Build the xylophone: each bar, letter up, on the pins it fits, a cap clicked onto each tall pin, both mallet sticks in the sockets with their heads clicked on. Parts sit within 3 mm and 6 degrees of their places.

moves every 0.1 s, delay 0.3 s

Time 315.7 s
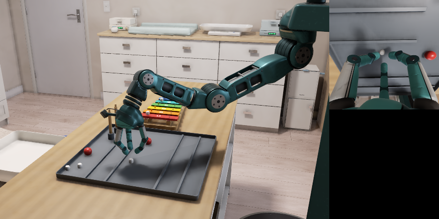C520 R470630507501600501573499569025t500479652i518511652m482510652e543593536

hold
R500500500
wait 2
R500504500
R499509500500499500500
R499513500
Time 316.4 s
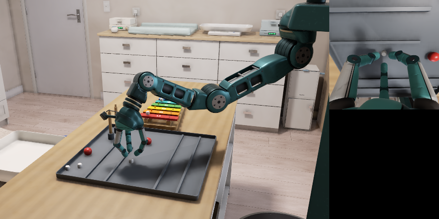C520 R470631506500600500572500569025t500479652i518511652m482510652e543594536

R499514500
R500512500
R500508500
R500504500
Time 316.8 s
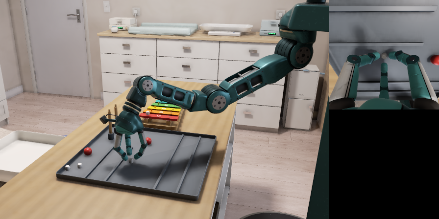C520 R470635506500600500572500570025t500479652i518511652m482510652e544594536

hold
hold
Rt500504500i496498500m504498500
hold
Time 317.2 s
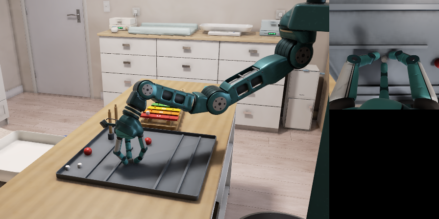C520 R470638506500600500572500570025t500479652i518511652m482510652e544596536

Ri496497500m504498500
Rt500504500i495497500m504498500
Rt500504500m504498500
Ri495497500m504498500
Rt500501500i497499499m502499499
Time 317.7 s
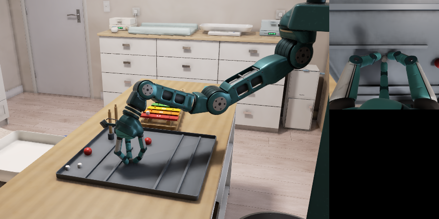C520 R470638506500600500572500570018t500483652i515509653m485509652e544596536

Rt500504498i493496496m506496496
Rt500508496i489494493m511494493
Rt500509495i488493492m512493493
hold
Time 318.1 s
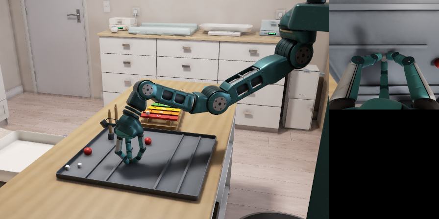C520 R470638506500600500572500570013t500485653i513507653m487507653e544596536

hold
R501493505i489494494
R503486512
R504480525
